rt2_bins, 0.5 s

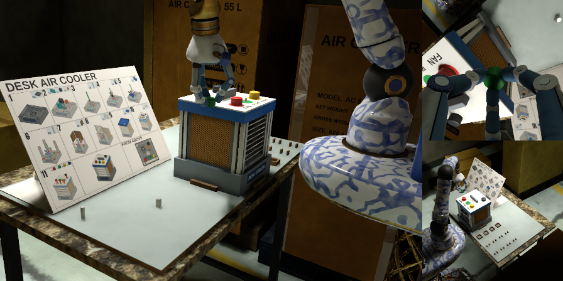R 399 266 256, 0 -24 -97, 90 43 -10, 22, tips 0 -17 146, 18 11 146, -16 10 146. Base. Camera -36 998 437, 48 -82 -32, -85 -52 6

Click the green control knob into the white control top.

0 109 51 149 169 126 52 241 128 128 128 128 128 128 128 128 128 128 128 128
